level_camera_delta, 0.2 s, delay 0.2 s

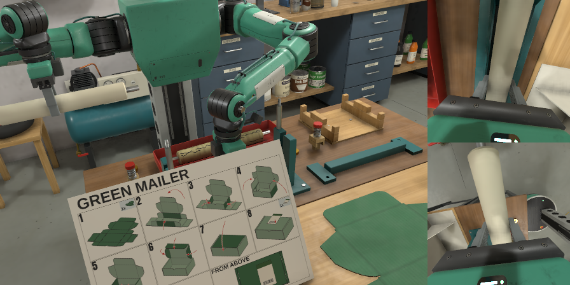R -420 339 794, 0 100 0, -36 0 93, 45. L 4 562 767, 0 100 0, 37 0 -93, 45. Base. Camera 1420, -4 51 86, 100 8 0

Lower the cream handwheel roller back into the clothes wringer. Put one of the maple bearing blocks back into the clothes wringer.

R500496501500500500490 L500501501500500500515 B500500500
